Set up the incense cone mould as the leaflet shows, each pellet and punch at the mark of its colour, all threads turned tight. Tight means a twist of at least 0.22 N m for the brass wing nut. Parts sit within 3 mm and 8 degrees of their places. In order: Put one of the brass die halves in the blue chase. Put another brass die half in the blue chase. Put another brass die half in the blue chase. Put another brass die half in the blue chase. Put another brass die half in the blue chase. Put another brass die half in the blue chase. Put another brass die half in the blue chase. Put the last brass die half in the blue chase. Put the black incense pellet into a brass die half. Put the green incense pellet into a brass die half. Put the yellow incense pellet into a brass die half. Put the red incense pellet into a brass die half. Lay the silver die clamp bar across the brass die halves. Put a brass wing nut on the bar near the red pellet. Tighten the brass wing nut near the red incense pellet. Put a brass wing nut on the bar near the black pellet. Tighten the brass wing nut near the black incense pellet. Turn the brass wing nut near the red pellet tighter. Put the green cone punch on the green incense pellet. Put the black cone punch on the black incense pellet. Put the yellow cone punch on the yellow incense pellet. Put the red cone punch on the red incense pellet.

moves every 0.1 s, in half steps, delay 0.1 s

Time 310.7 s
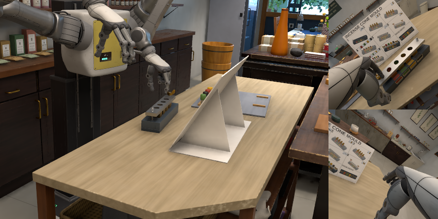C517 R466544520500600500581500442104t509490633i525612635m506613635r489613631e362510552 L499596626501600500413501549030t513481634i517417636m507453580r489456571e514473672

hold
hold
hold
Li499499501
L498498504500494500500i499499501
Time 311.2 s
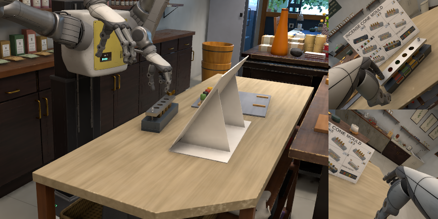C517 R467544521500600500581500442104t509490633i525612635m506613635r489613631e363510552 L499596626500600500413500548028t513481634i517420635m507453580r489456571e511471672

L493498504500482500500i499499500e502510489
L491498504498474501500e501516483
L492500503500468500500e489510479
L496498505500468500500e475504480
L503498515499468498500
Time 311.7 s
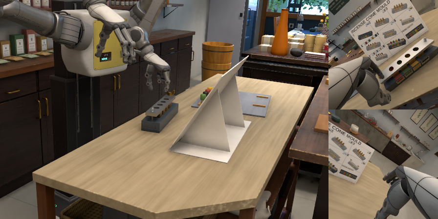C517 R467544520500600500581500442104t509490633i525612635m506613635r489613631e363510552 L498596626500600500406500533029t513481634i516417635m507453580r489456571e511473670

L511498521499472498500
L524500522
L531500515i500498500
L535500503
L532500491i499496501
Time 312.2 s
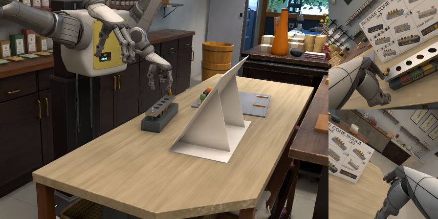C517 R466544521500600500581500442104t509490633i525612635m506613635r489613631e363510552 L502595629500600500401500516028t513481634i516421635m507453580r489456571e510472670

L525500479i499495501
L513500472i499495501
L501498468500500500500i500496500
L489498472
L478498476i501499500
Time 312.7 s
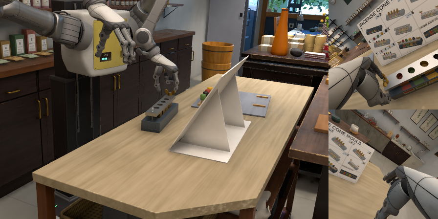C517 R467544521500600500581500442104t509490633i525612635m506613635r489613631e363510552 L507596624500600500401500515030t513481634i515416636m507453580r489456571e512474670

L470498486i501502500
L466498499i502504500e473500484
L466500510i502506500e475496488
L472500523i501507499
L482498531i500508499
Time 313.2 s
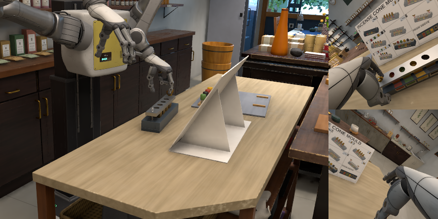C517 R467544520500600500581500442104t509490633i525612635m506613635r489613631e363510552 L500596621500600500401500516032t513481634i517412636m507453580r489456571e507474666

L495498537i500507499
L507500536i500505500
L518500531i499503500
L526500521i499500500
L533500510i498498500
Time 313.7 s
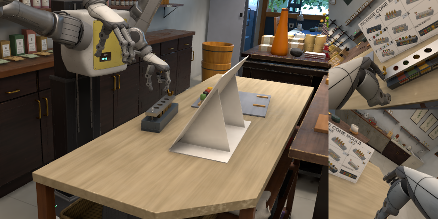C517 R466544521500600500581500442104t509490633i525612635m506613635r489613631e363510552 L499596628500600500401500516027t513481634i518422635m507453580r489456571e508472668

L533500500i498496500
L530500488i498494501
L522500476i499493501
L511500469i499492501
L495498467i500494500e485506484
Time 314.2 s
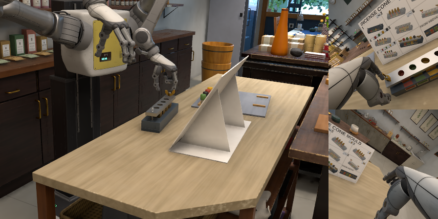C517 R467544521500600500581500442104t509490633i525612635m506613635r489613631e363510552 L507596627500600500401500516027t513481634i515421635m507453580r489456571e513473671

L483498473i501496500e477504479
L472498480
L467498490i502502500
L466500503i501504500
L470498517i501506500
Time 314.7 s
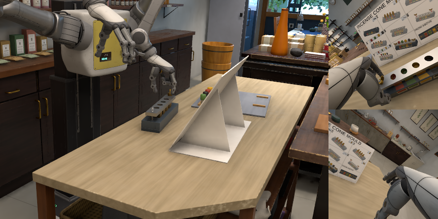C517 R467544521500600500581500442104t509490633i525612635m506613635r489613631e363510552 L503596620500600500401500516032t513481634i516411636m507453580r489456571e508474667

L477498527i501508500
L486500533i500509499
L497500535i500508499
L512500533
L523498528i499502500
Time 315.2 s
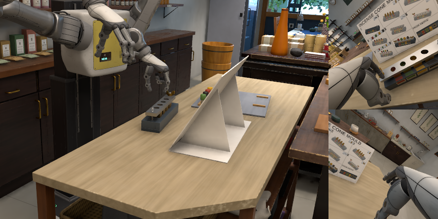C517 R466544520500600500581500442104t509490633i525612635m506613635r489613631e363510552 L498596626500600500401500516028t513481634i517420635m507453580r489456571e507473667

L531500518i499500500
L533500507i498497500e518502512
L532500494i498495501e513504506
L527500483i498493501e510506501
L518500472i499492501
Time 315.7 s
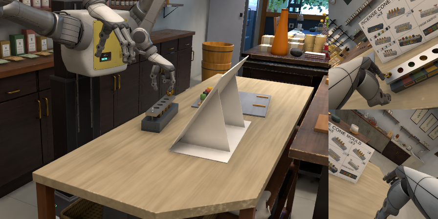C517 R466544521500600500581500442104t509490633i525612635m506613635r489613631e363510552 L505596629500600500401500516026t513481634i516424635m507453580r489456571e512473671

L505500468i500493501
L492498469
L485498477i501498500
L488498489
Li501503499
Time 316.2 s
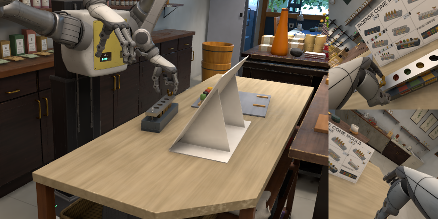C517 R467544520500600500581500442104t509490633i525612635m506613635r489613631e363510552 L506596621500600500401500515031t513481634i515413636m507453580r489456571e511474668

Li501504500
L499498503i502505500
Li502506500
L493498500
L480498499i501506499
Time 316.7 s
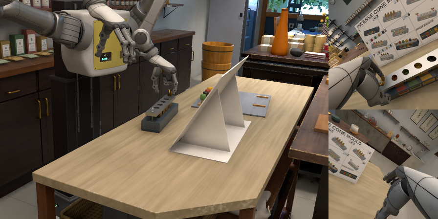C517 R467544521500600500581500442104t509490633i525612635m506613635r489613631e363510552 L505596621500600500401500516031t513481634i516415636m507453580r489456571e510475668

L469498501
L467498507i500506499
L473500520
L479500530
L491500537e496494505
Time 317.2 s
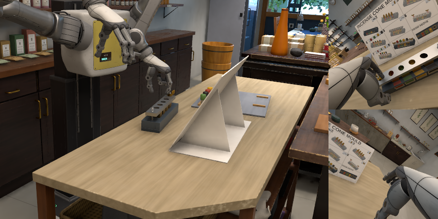C517 R466544520500600500581500442104t509490633i525612635m506613635r489613631e363510552 L499596622500600500401500516029t513481634i517418635m507453580r489456571e507474666

L505500537e504492509
L516498532i499501500
L526498521i499499501
L532500513i498498501
L533500500i498496501
